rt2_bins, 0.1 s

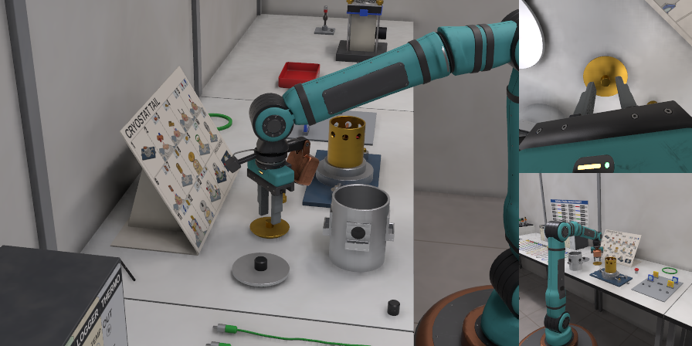R 680 -36 34, 0 -1 -100, 41 -91 1, 36. Camera 953 1374 827, -16 -89 -44, -99 17 1

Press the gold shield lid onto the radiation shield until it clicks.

0 128 128 124 128 128 128 171
